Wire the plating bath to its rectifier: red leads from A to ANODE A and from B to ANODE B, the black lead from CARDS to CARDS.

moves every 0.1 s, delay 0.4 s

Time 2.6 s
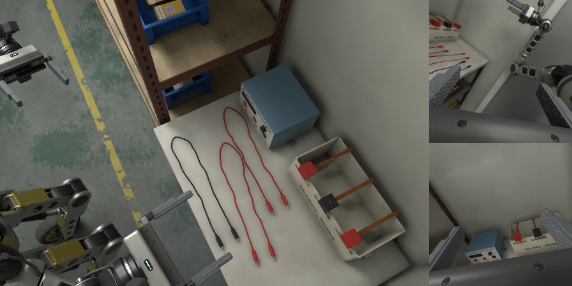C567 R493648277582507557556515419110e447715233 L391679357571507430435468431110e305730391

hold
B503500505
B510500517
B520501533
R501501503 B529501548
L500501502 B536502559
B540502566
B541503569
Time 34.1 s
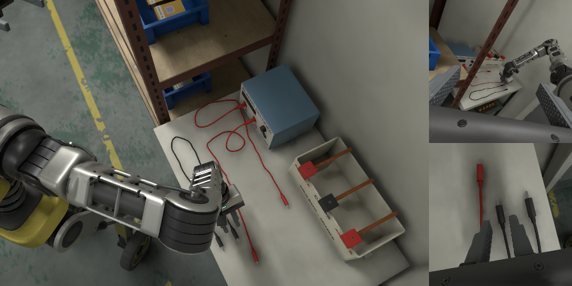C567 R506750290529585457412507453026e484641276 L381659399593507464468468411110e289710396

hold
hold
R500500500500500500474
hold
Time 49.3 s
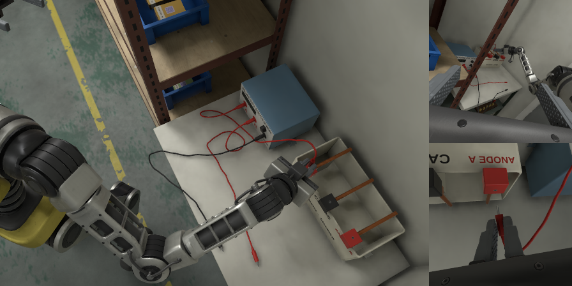C567 R554707324562553558429505570011e459706267 L381659399593507464468468411110e289710396

hold
R500503499
R500507499
R499511500501500500500
R499513500
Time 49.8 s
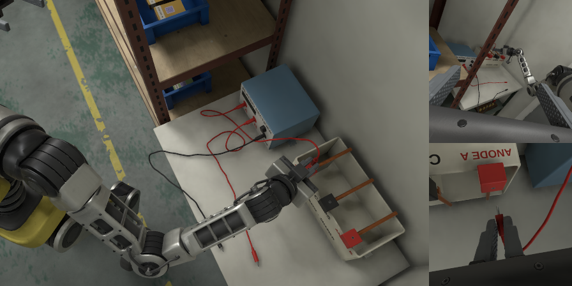C567 R555707325565548560432500574011e458709269 L381659399593507464468468411110e289710396

R500513500
R500511500e498500498
R500511500e498500498
R500512500
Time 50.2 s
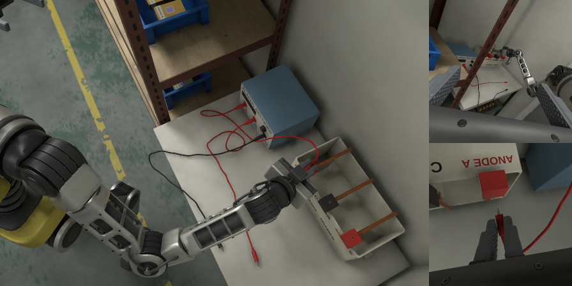C567 R555710325564547560432499573011e456710269 L381659399593507464468468411110e289710396

R500514500
R500517500
R500521499
R500522500
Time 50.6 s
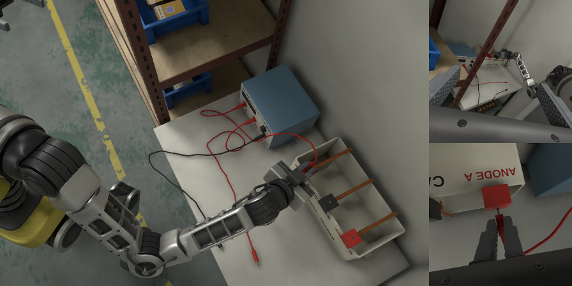C567 R555715325565547560432499573011e455711269 L380659399593507464468468411110e289710396

R500523500
R500521500
R500510499
R500500499
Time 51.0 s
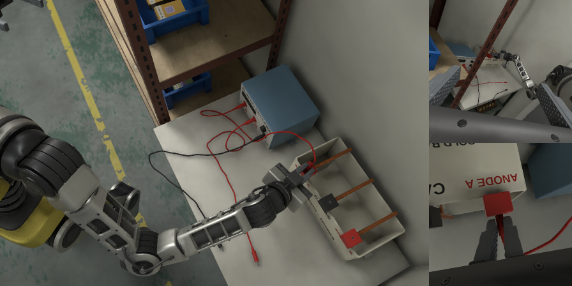C567 R555717325566543561432500573011e453713269 L380659398593507464468468411110e289710396

R500498500
R500497500
hold
hold
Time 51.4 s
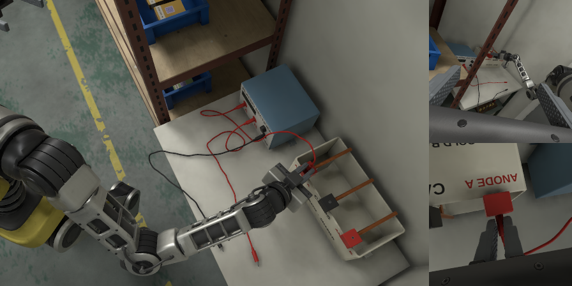C567 R555717325566545561432500573011e453713270 L380659399593507464468468411110e288710396

R500498500500500500515
hold
hold
hold
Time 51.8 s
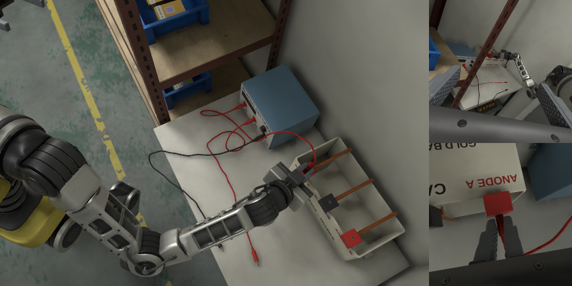C567 R555717325564548560432499573011e454712269 L381659399593507464468468411110e289710396

hold
hold
R497499497
R493498494499499500500
R487501491496497500500
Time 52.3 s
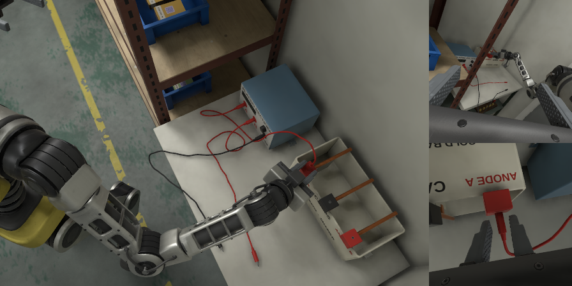C567 R555716325564548560432499573026e455711269 L381659399593507464468468411110e289710396

R482506490492495501500
R479512490488492502500
R477515491485490502500
R477516492484490502500
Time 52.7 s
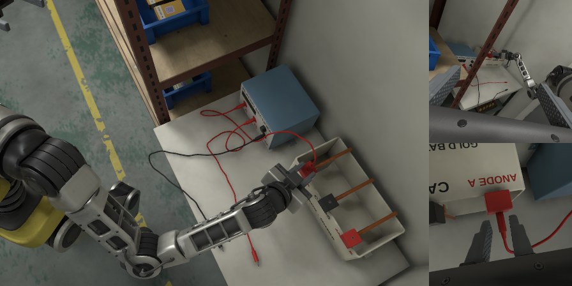C567 R553716323564548560431500573026e453711268 L381659399593507464468468411110e289710396

R477515492484490502500
R476514491484490502500
R476513491484490502500
R475512490484489502500
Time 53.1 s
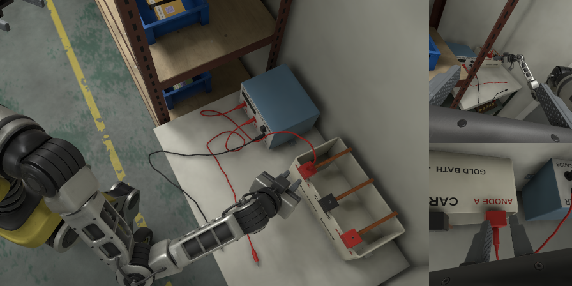C567 R544721319555561557423512563026e450709262 L381659399593507464468468411110e289710396

R475511490483489502500
R476510489484490502500
R475510489484490503500e497485486
R475509488484490502500e497484486
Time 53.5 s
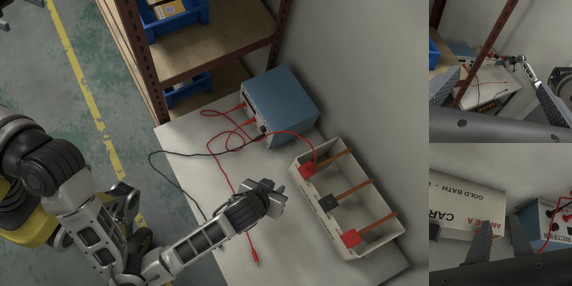C567 R533727315546575548414523546026e447705255 L381659399593507464468468411110e289710396

R475508488484490502500e497487489
R475508488484490502500e495497495
R476508487484490502500e495499497
R476508487484490503500e495498497
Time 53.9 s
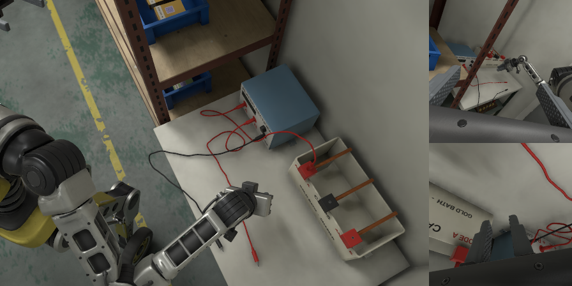C567 R522731310537586535408530526026e445700249 L381659399593507464468468411110e289710396

R476507487483489503500e495500498
R476507487484489502500e495498497
R476507486484490502500
R476507486484490502500
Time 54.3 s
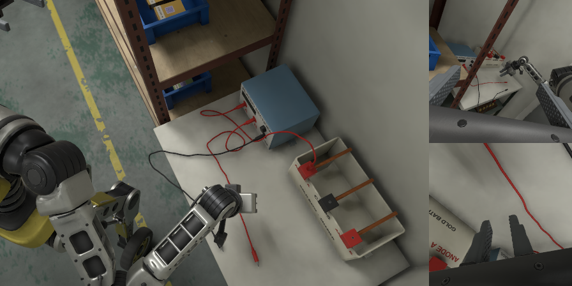C567 R512735304531593518405531504026e443697246 L381659399593507464468468411110e289710396

R477507486484490502500e497493495
R478508486484490502500e495499498
R479509485484490502500e498495498
R484510486483490502500e505490496
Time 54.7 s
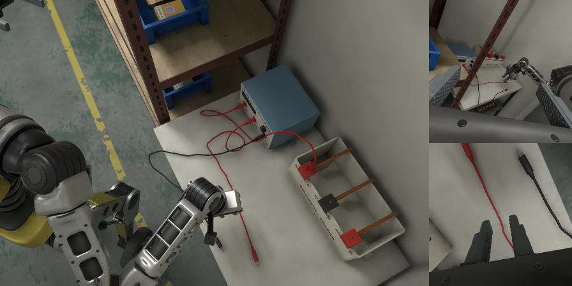C567 R501738298527596499405527482026e441695244 L381659399593507464468468411110e289710396

R490510489484490502500
R495508493487492502500
R498505495490494502500
R500503497494496501500
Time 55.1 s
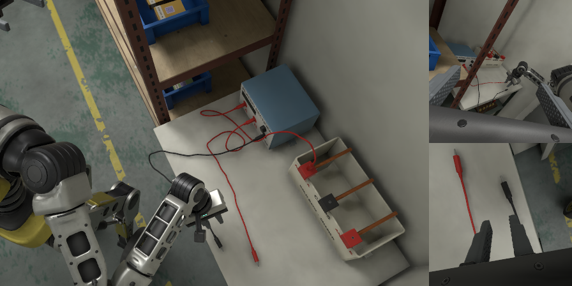C567 R492741291527594480409518462026e439693242 L381659399593507464468468411110e289710396

R500501499
hold
hold
R502502498
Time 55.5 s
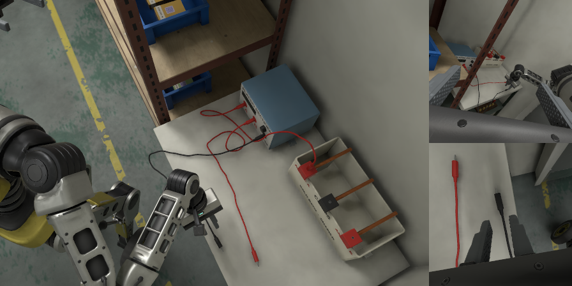C567 R490744288528590466414508449026e444689242 L381659399593507464468468411110e289710396

R504505494
R507509490
R508512488
R509514488
R508516489
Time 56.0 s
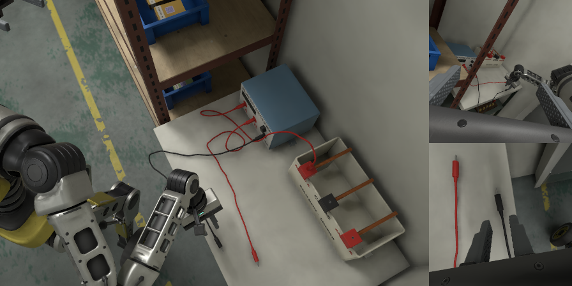C567 R491745288528590466414507449026e445689242 L381659399593507464468468411110e289710396

R505515491
R503512494
R502509497
R502506499
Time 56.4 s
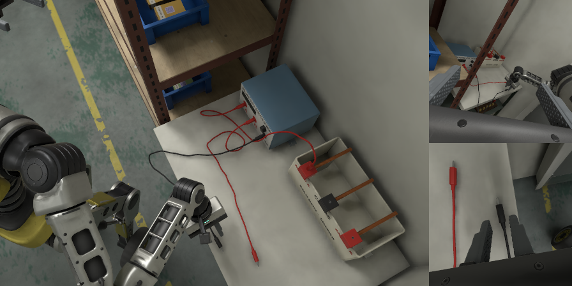C567 R494749283528590466414507449026e443688241 L381659399593507464468468411110e289710396

R501503500
hold
hold
R500500500500500500474
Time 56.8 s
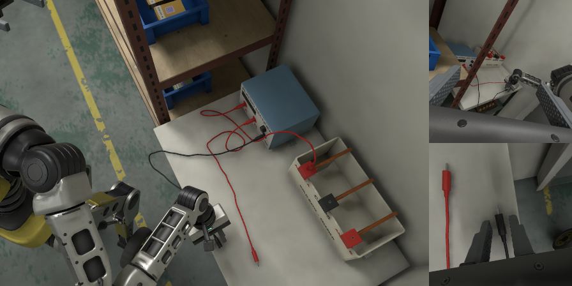C567 R496755280528590466414507449026e441689241 L381659399593507464468468411110e289710396

R500500500
hold
hold
hold
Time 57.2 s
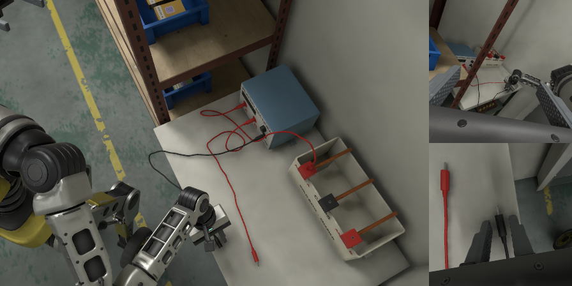C567 R496756280528590466414507449026e442690241 L381659399593507464468468411110e289710396

hold
R500495501
R502490503
R506483506504502500500
R512479509508505499500e495512504
R516479511513508498500
